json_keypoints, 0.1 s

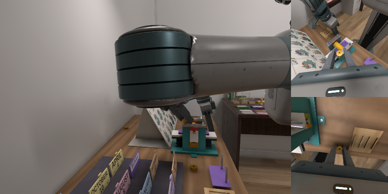R 328 -123 17, -25 -4 -97, 17 -99 0, 25. L 419 79 144, -33 -62 -71, -88 47 0, 34. Camera 281 793 363, 39 -90 -17, -92 -39 -3
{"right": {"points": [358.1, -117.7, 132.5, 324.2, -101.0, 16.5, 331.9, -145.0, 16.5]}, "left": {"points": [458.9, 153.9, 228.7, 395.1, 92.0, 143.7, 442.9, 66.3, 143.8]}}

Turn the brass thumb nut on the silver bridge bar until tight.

{"right": {"points": [358.1, -117.7, 132.7, 326.3, -113.1, 16.6, 329.8, -132.8, 16.6]}, "left": {"points": [445.8, 133.9, 247.6, 396.1, 91.3, 143.4, 445.2, 68.2, 143.6]}}
